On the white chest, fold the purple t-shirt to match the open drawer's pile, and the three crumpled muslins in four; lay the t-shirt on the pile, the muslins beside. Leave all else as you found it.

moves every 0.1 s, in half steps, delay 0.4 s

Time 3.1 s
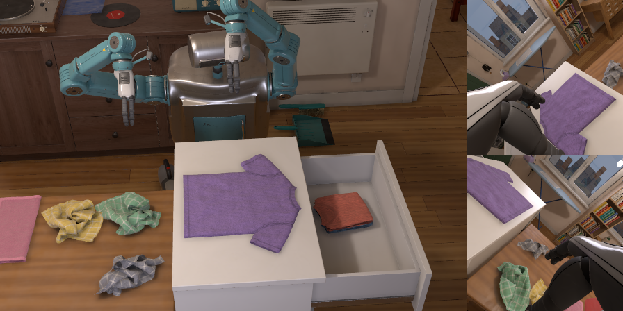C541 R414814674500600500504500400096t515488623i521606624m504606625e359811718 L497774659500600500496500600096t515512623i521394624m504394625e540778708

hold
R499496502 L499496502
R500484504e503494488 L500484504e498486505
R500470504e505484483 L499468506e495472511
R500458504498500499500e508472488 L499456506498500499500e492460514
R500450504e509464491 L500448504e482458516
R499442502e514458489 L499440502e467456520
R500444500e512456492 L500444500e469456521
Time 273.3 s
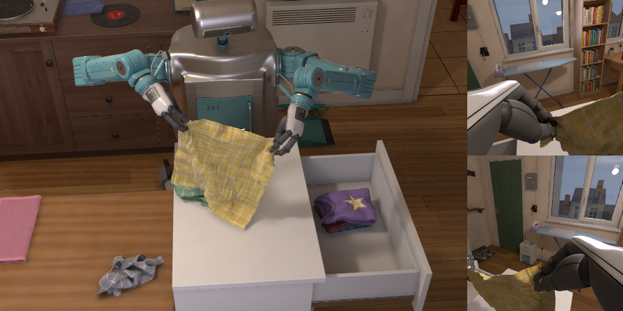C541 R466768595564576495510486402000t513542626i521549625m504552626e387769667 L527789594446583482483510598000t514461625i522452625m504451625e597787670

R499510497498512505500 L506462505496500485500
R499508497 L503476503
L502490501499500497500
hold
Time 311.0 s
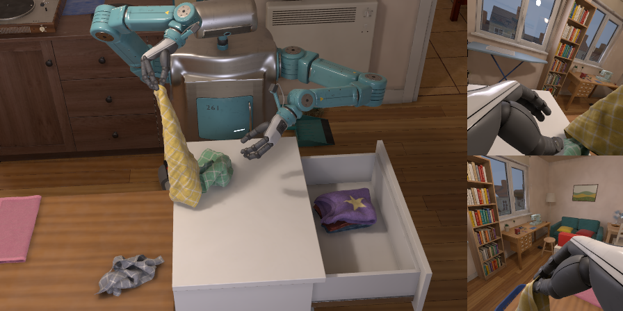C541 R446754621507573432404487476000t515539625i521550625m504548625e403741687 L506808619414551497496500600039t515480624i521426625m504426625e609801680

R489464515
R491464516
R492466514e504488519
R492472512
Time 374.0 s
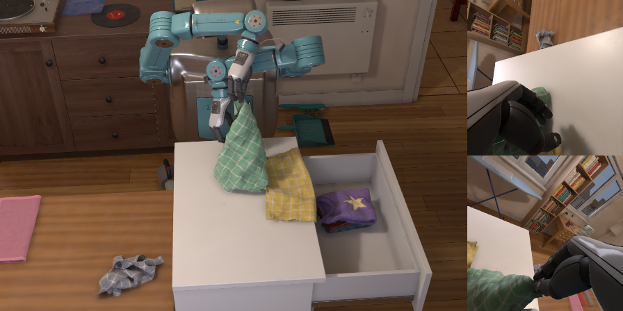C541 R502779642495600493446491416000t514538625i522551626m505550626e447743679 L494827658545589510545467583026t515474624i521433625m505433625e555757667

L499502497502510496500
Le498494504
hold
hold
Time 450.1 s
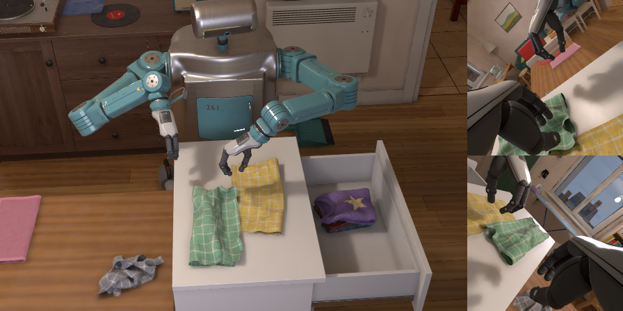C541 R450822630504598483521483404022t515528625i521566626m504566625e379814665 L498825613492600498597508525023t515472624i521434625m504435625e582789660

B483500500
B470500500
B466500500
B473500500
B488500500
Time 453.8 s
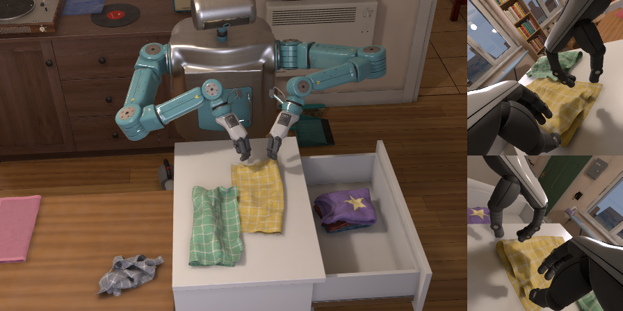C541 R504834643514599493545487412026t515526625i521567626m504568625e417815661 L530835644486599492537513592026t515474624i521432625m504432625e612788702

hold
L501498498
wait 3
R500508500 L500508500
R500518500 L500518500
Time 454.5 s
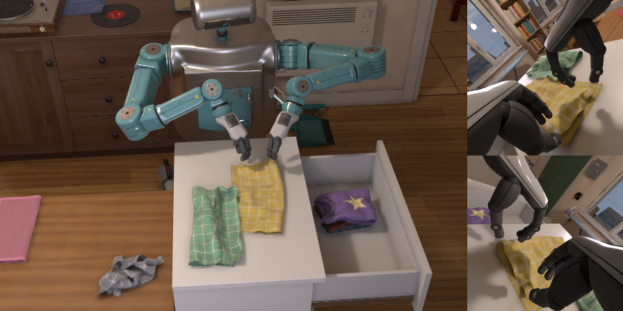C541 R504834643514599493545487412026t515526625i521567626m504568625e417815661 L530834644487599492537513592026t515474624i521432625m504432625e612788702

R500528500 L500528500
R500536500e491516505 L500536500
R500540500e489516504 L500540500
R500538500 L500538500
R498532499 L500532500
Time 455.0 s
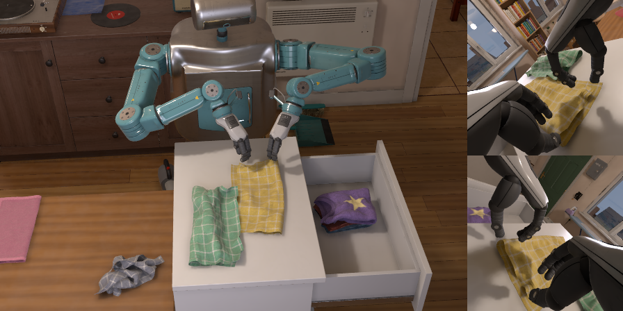C541 R504836643514599493545487412026t515526625i521567626m504568625e417816661 L530836643487599492537513592026t515474624i521432625m504432625e612789701

R500522500 L500524500
R499512502
L500506500500500500500
Lt500501501
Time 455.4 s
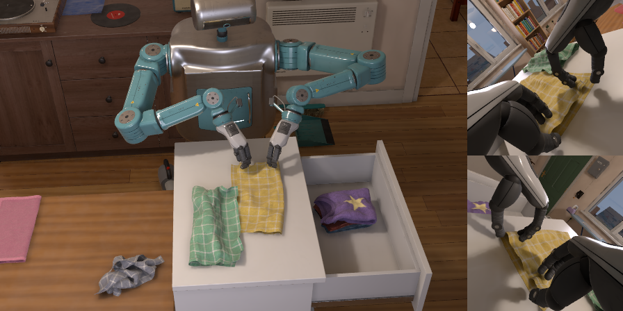C541 R504844643514599493545487412026t515526625i521567626m504568625e415820662 L530844643487599492537513592026t515474624i521432625m504432625e612793700

Rt501498500
R501508498
R502508496t501504500i500494500m500495500 Lt500496500i500505500m500505500
R502508495t500503501 L500506496
R503508493i500494500m500495500 L497506492t500495500i500505500m500505500
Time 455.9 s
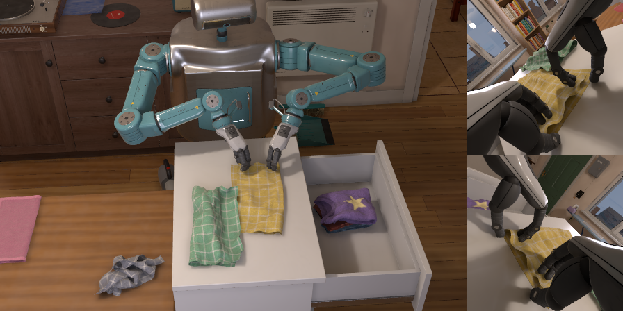C541 R504846643514599493545487412025t515527624i521567626m504568625e415822663 L530846643487599492537513592026t515473624i521432625m504432625e612794700

R505508489t500505500i500494500m500495500 L498506490t500496500i500505500m500505500e494496493
R505510489t500506500i500494500m500495500 L498506490t500496500i500505500m500505500e494496493
R505510489t500507500i500494500m500495500 L499506488t500496500i500505500m500505500e494500493
R505508489t500507500i500493500m500495500 L497506488t500495500i500505500m500505500e498498495
R505508489t500507499i500493499m500495500 L498506490t500495500i500505500m500505500
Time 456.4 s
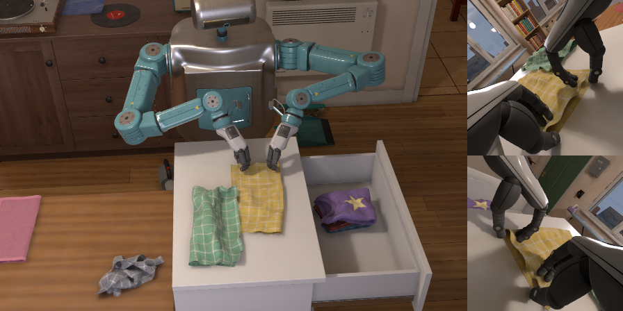C541 R504846643514599493545487412019t515528625i521562626m504563625e415821663 L529846643487599492537513592019t515471624i521437625m504437625e612794700

R503508493t500507499i500493499m500495500 L499506493t500495500i500505500m500505500
Rt500506500i500494499m500495500 Lt500495500i500506500m500505500
Rt500505500m500495500 Lt500495500i500506500m500506500
Rt500507500m500494500 Lt499494500i500506499m500506500
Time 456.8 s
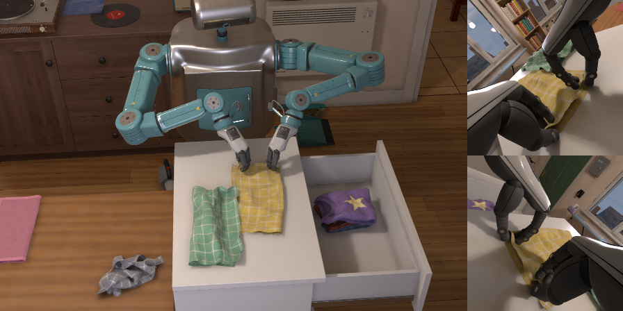C541 R505846641514599493545487412009t515532625i521556626m504558625e416821662 L529846642487599492537513592010t515468624i521442625m504442625e611793699

Rt500507498i499496499m500498499 Lt499492499m500506499
Rt500511497i499494498m500497498 L501506498t500494498m500503498
Lt500490497i499506498m501503498
hold
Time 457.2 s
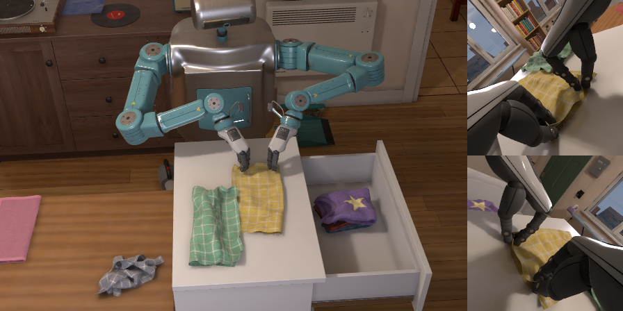C541 R505846641514599493545487412000t516537625i522550626m504552626e416821662 L529846641486599491537513592001t516464625i521448626m504447626e610793698

hold
R499506497
R498500495 L502498496
R498490490 L501488492
R497476488 L503474488
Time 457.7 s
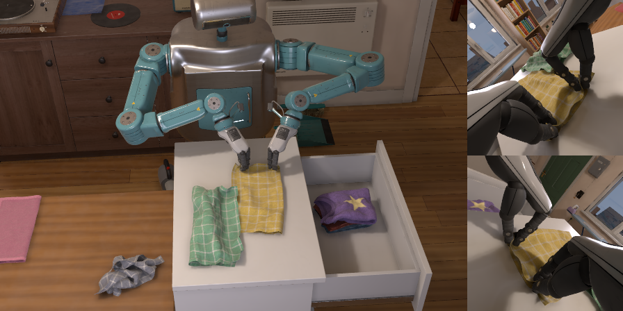C541 R505846641515599493545487412000t515538626i522550626m504550626e416821662 L529846641486599491537513592000t515462625i521450625m504452625e610793698

R496464489 L503464488
R496460489 L504460491
R497460488 L505460489
R499468488 L504468491
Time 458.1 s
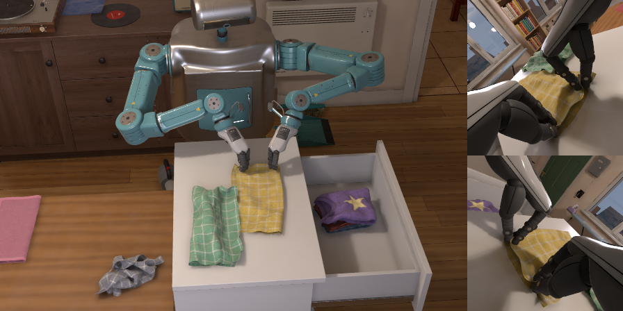C541 R505845640514599493545487412000t515538626i522550626m504550626e416821662 L529845640486599492537513592000t515462625i521450625m504452625e610792698

R500478491 L503476493
R498490495
R498496499
L500500500
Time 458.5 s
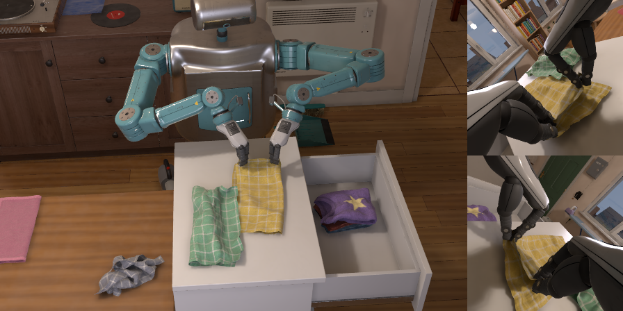C541 R504836637514599493545487412000t515538626i522550626m504550626e416816661 L530836637486599492537513592000t515462625i521450625m504451626e610789699

hold
hold
R499500497 L501500498
R499494493 L501496494
R498488486 L500488485
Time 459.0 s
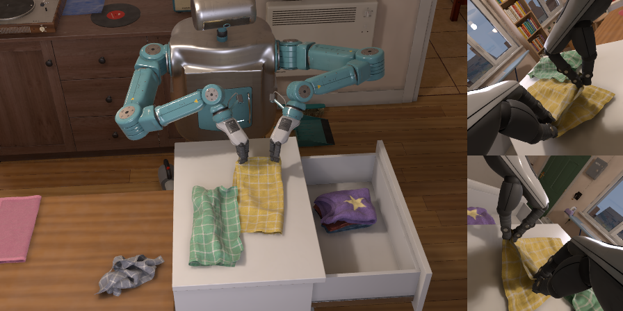C541 R504834636514599493545487412000t515538626i522550626m504550626e417815661 L530834637486599492537513592000t515462625i521450625m504451626e610788699

R498480479 L500480476
R497474472 L500474470
R497470468 L499470467
R497470468 L499468467e487480490
R499470469 L499470467
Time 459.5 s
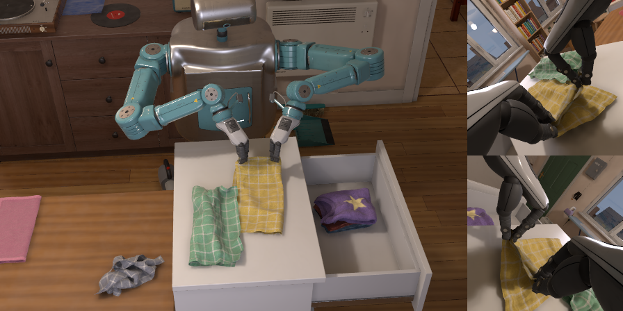C541 R504833635514599493545487412000t515538626i522550626m504550626e417814661 L530833636486599492537513592000t515462625i521450625m504451626e609787698

R499470469 L501472468
R499476473 L501476472
R497484481 L500482480
R498490490 L500490489
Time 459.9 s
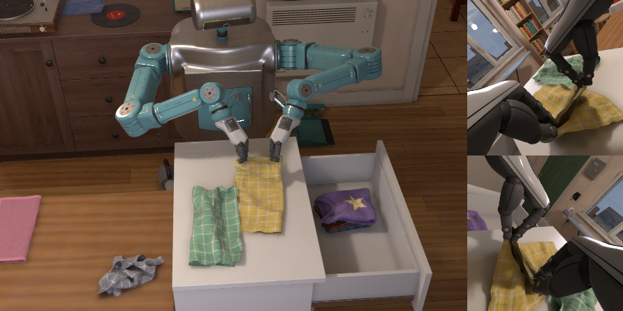C541 R504827629514599493545487412000t515538626i522550626m504550626e418810660 L529827629486599492537513592000t515462625i521450625m504451626e607785695

hold
hold
hold
hold
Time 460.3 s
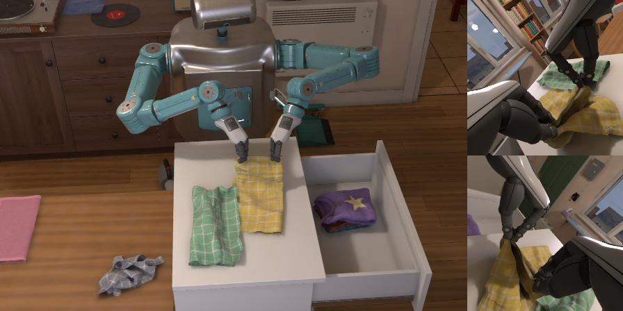C541 R504822624514599493545487412000t515538626i522550626m504550626e419807660 L529822623486599492537513592000t515462625i521450625m504451626e604782693

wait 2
R499496488 L501496487
R498490475 L501490474
R498486460 L499486458
R497486448 L499486447
R497488442e512484499 L499488443
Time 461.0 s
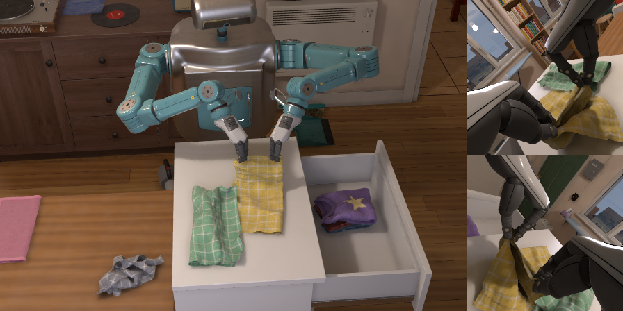C541 R504822623514599493545487412000t515538626i522550626m504550626e419807660 L529822623486599492537513592000t515462625i521450625m504451626e604782693

R497492442e512484499 L499492443
R497498444 L499498443e471498476
R496502446 L499502443
R496508446 L499508443
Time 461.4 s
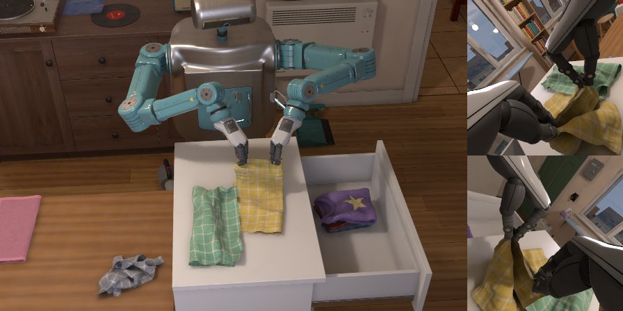C541 R503819616514599493545487412000t515538626i522550626m504550626e421805660 L529819615486599492537513592000t515462625i521450625m504451626e600782689

R496516446 L498516445
R496524446 L498524445
R496528450 L499528447
R496526459 L500526456
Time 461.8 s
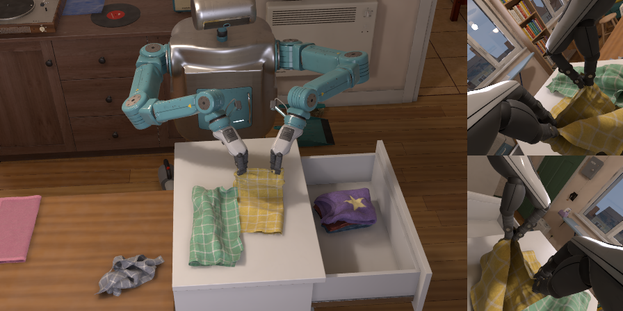C541 R503818604514599493545488412000t515538626i522550626m504550626e425802659 L528818603486599492537513592000t515462625i521450625m504451626e593782683

R496522470 L499522467
R497514483 L501514483
hold
L503500499
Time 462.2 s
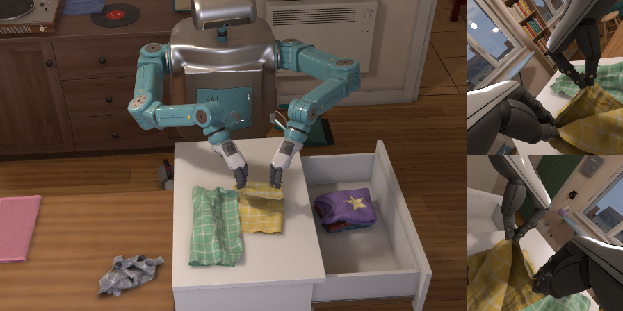C541 R502823593514599493545488412000t515538626i522550626m504550626e430803659 L528822592486599492537512592000t515462625i521450625m504451626e586785677

hold
hold
hold
hold
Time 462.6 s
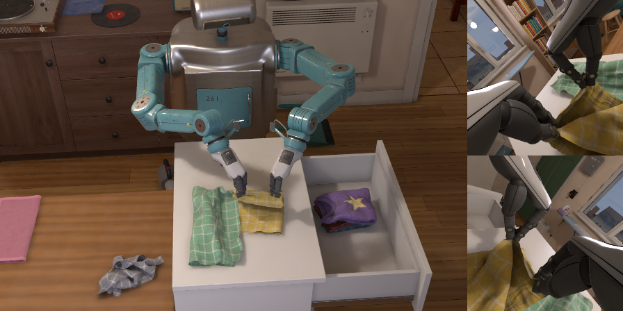C541 R502826589514599493545487412000t515538626i522550626m504550626e431804659 L527825588486599492537513592000t515462625i521450625m504451626e583788674

R499508493 L502504496
R500516485 L501508494
R503526477 L500512489
R504534471 L499514487
R506536468 L499514487
R506536468 L499514487
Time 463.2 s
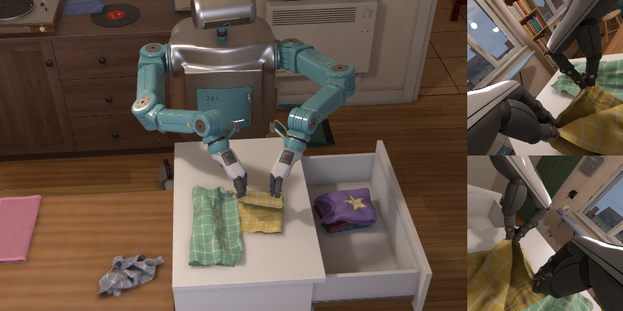C541 R502826589514599493545487412000t515538626i522550626m504550626e432804659 L527826587486599492537513592000t515462625i521450625m504451626e582788674

R507534470 L499516487
R507534470e541488507 L498516486
R505528474i499493498e540484509 L498512490
R500518480e534488507 L499506493
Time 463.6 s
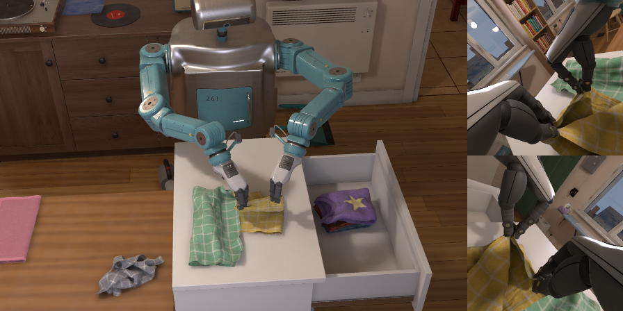C541 R503832583514599493545488412000t515538626i522550625m504550626e437805660 L527828585487599492537513592000t515462625i521450625m504451626e581790673

R500510491 L500502496
R500502496
hold
L502500501
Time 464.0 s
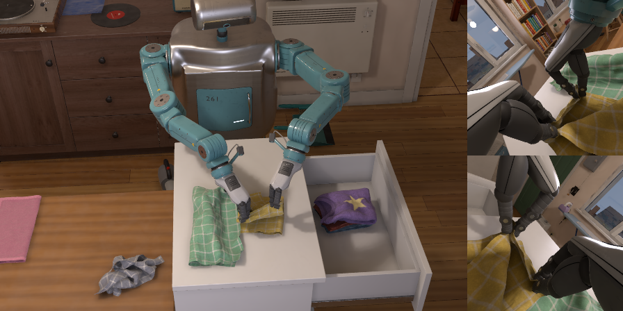C541 R504840577514599493545487412000t515538626i522550625m504550626e446803661 L527831582486599492537513592000t515462625i521450625m504451626e578792671

hold
Rt500508497i499495498m500500499
Rt500500498i499503500m500507500 L500500500
Rt500491499i499513501m500513500
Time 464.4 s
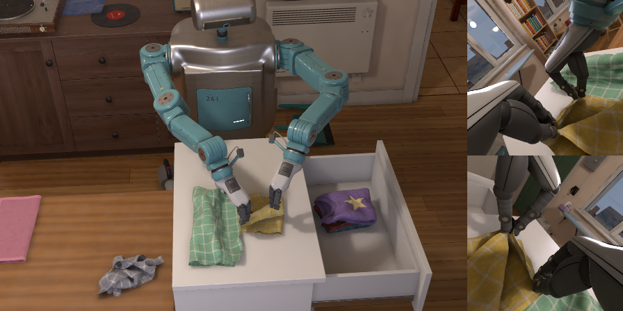C541 R504840576514599493545487412000t515539626i522550626m504549625e449803662 L527832582486599492537513592000t515462625i521450625m504451626e577792671

Rt500489499i500516500m501514500
Rt500489500i500514500m500511501
Rt500494500i500507499
Rm500503500
hold
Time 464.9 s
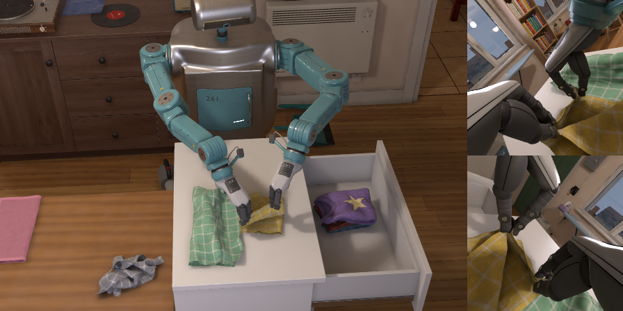C541 R504840576514599493545487412000t514538625i521552626m504553625e449803662 L527832582487599492537513592000t515462625i521450625m504451626e578792671

hold
Ri500499500
hold
hold
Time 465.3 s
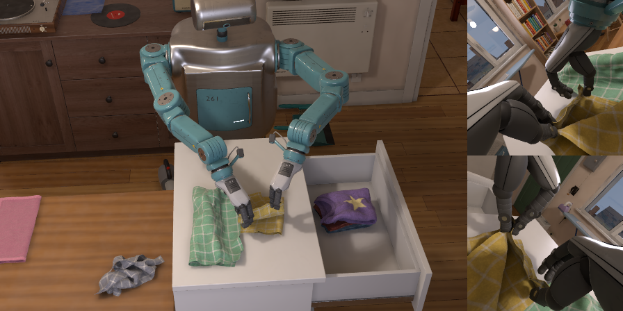C541 R504840576514599493545487412025t515527624i521567625m504567625e449803662 L527832582487599492537513592000t515462625i521450625m504451626e578792671

R501500503 L499500502 B501500500
R499500506 L499500506e506492505 B503500500
R498502510 L501500512e511490505 B506500500
R499502517 L500500515e516492509 B508500500
R499500522 L499500522 B510500500
R499500526 L499500526 B512500500
R499502528 L499500528 B514500500
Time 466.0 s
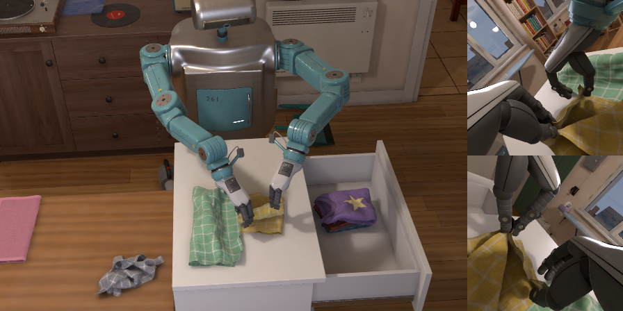C541 R504840576514599493545487412025t515527624i521566625m504567625e447803661 L527832582487599492537513592000t515462625i521450625m504451626e578791671

R499502528 L499502528 B515500500
R498500530 L498500530 B515500500
R498498530 L498500530 B514500500
R499500526 L499500526 B512500500
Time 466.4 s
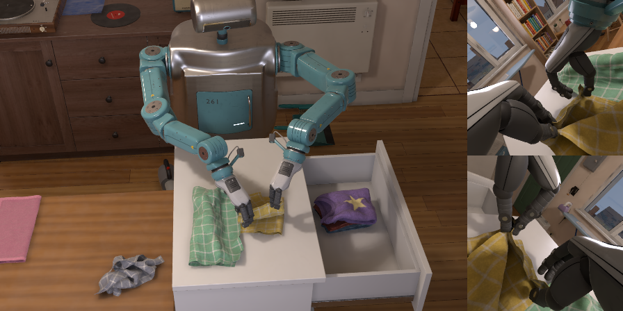C541 R504840576514599493545487412025t515527624i521566625m504567625e439806655 L527832582487599491537513592000t515462625i521450625m504451626e582790669

R499500522 L501500522 B510500500
R499500517 L499498517 B508500500
R499500513 L499498513 B505500500
L499500506 B502500500
